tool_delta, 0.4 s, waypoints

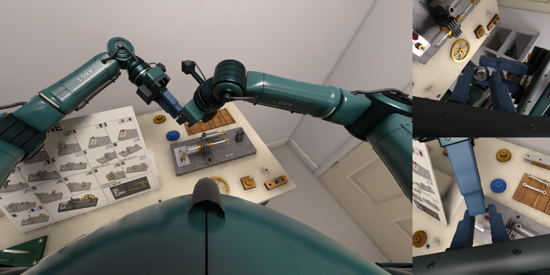R -68 325 350, -54 77 34, 52 -2 85, 22. L -88 313 361, 66 64 -39, 55 -77 -32, 28. Base. Head 0 50. Camera 560, 0 77 64, 100 0 0

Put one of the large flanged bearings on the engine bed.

R500500500500500500478 L500500474500500500500 B500500500
